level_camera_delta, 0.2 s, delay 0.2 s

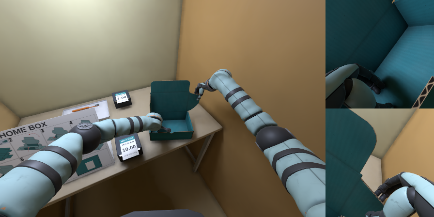R 200 444 572, -22 97 1, 1 -1 100, 30, tips 12 18 105, 18 61 106, 3 60 106. L -18 626 479, 0 100 0, -13 0 -99, 27, tips 12 -19 104, 17 -59 105, 3 -58 105. Base. Head -2 40. Camera 1440, 0 69 73, 100 0 0

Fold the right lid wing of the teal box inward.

R503522474500500501499t500500500i500500500m500500500 L499515499500500501485t501497500i501503500m500500500 B500500500
